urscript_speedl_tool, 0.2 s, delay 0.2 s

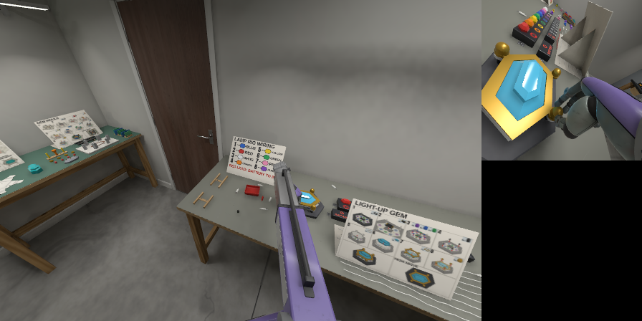R 318 759 660, 1 100 0, 74 0 -67, 10, tips 11 35 120, 25 62 122, 4 60 121, -8 28 64, -17 31 57. Base. Camera 1703, 0 57 82, 100 0 0

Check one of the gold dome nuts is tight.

speedl(in_tool([-0.003, 0.000, -0.002, 0.00, 0.00, 0.00]), a=5)
rq_move(255)
set_thumb([-0.026, -0.066, 0.048])
set_index([0.013, 0.040, 0.021])
set_middle([-0.004, 0.031, 0.023])
set_ring([0.000, 0.000, 0.000])
set_little([0.000, 0.000, 0.000])
set_base([0.000, 0.000, 0.00])
